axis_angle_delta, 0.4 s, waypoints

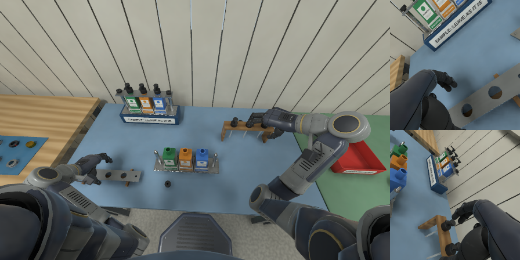R 450 -232 228, 33 11 -94, 51 82 27, 70, tips 15 4 125, 24 89 125, 6 89 125, -10 40 66, -21 39 59. L 314 415 62, 0 0 -100, -100 0 0, 82, tips 15 2 124, 24 -95 125, 6 -95 125, -10 -40 66, -22 -39 60. Base. Camera 107 3 662, 60 3 -80, 5 -100 0

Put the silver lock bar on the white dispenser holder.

right position: 0.0 0.0 0.0; rotation: -0.22 0.15 -0.96 0.3; thumb: 0.0 0.0 0.0; index: 0.0 0.0 0.0; middle: 0.0 0.1 0.0; ring: 0.0 0.0 0.0; little: 0.0 0.0 0.0
left position: 0.1 0.1 -0.9; gripper: 6.0; thumb: 0.0 -1.3 0.0; index: 0.0 1.3 0.0; middle: 0.0 1.2 0.0; ring: 0.0 0.0 0.0; little: 0.0 0.0 0.0
base: 0.0 0.0 0.0
